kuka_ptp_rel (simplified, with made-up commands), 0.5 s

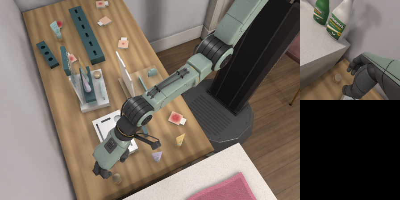R joints 0 33 67 -2 -61 3, 805 11 105, 3 -1 -100, 100 -5 3, 45, tips 19 24 149, 31 88 150, 8 88 150, -13 48 80. Torso joints 717. Base. Camera 852 240 934, -33 -35 -88, -74 68 0

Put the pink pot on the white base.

PTP_REL {A1 -3.77, A2 1.69, A3 -8.98, A4 -13.31, A5 5.09, A6 34.64}
GRIP(45.7)
